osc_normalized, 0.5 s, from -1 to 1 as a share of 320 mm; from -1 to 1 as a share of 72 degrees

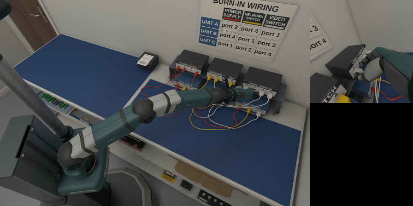R 895 293 1029, 45 73 -51, 85 -53 0, 13, tips 15 29 123, 16 69 126, 6 45 63. Base. Camera 432 -350 1819, -2 62 -78, 99 -9 -10

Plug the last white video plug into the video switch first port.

[-0.082, -0.118, 0.149, 0.000, 0.004, -0.021, 0.69, 0.000, -0.004, 0.003, 0.000, -0.005, -0.003, 0.000, 0.000, 0.019, 0.000, 0.000, -0.001]
